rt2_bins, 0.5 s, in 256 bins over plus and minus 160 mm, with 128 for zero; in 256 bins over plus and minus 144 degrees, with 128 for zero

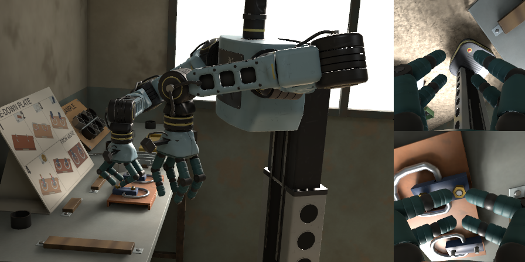R 397 -76 34, 0 0 -100, 81 -58 0, 13, tips 19 -15 110, 19 14 110, -19 10 108, -19 -11 108. L 341 337 171, 0 1 -100, 47 -88 -1, 33, tips 19 25 131, 19 -25 131, -19 -25 131, -19 25 131. Base. Camera 591 1292 546, -28 -93 -24, -96 28 4

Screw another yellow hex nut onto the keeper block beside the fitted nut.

0 143 131 128 128 128 185 225 128 128 127 128 127 127 128 129 129 128 128 129 128 128 128 128 128 128 179 128 128 128 128 128 128 128 128 128 128 128 128 128 128 128
